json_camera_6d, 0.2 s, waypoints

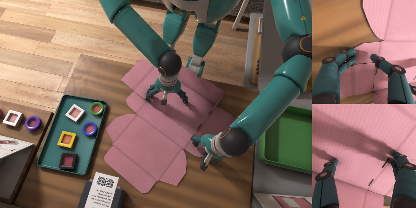R 42 -22 879, 1 40 92, -99 -14 7, 126, tips 0 -73 146, 12 74 146, -12 74 147. L 161 156 793, -16 26 95, -77 -64 4, 33, tips 0 24 146, 12 -26 148, -12 -26 148. Base. Camera 817, -1 -39 -92
{"right": {"position": [0.042, -0.022, 0.879], "rotation": [-0.154, 0.905, -0.396, -0.988, -0.137, 0.072], "gripper": 0.126, "thumb": [0.000, -0.073, 0.146], "index": [0.012, 0.074, 0.146], "middle": [-0.012, 0.074, 0.147]}, "left": {"position": [0.161, 0.156, 0.793], "rotation": [-0.616, 0.729, -0.299, -0.771, -0.635, 0.041], "gripper": 0.033, "thumb": [0.000, 0.024, 0.146], "index": [0.012, -0.026, 0.148], "middle": [-0.012, -0.026, 0.148]}, "base": [0.000, 0.000, 0.000]}

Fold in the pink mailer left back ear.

{"right": {"position": [0.041, -0.018, 0.893], "rotation": [-0.152, 0.907, -0.394, -0.988, -0.138, 0.064], "gripper": 0.126, "thumb": [0.000, -0.074, 0.146], "index": [0.012, 0.073, 0.147], "middle": [-0.012, 0.075, 0.146]}, "left": {"position": [0.155, 0.153, 0.791], "rotation": [-0.619, 0.728, -0.296, -0.767, -0.641, 0.027], "gripper": 0.018, "thumb": [0.000, 0.025, 0.145], "index": [0.012, -0.015, 0.145], "middle": [-0.012, -0.015, 0.145]}, "base": [0.000, 0.000, 0.000]}
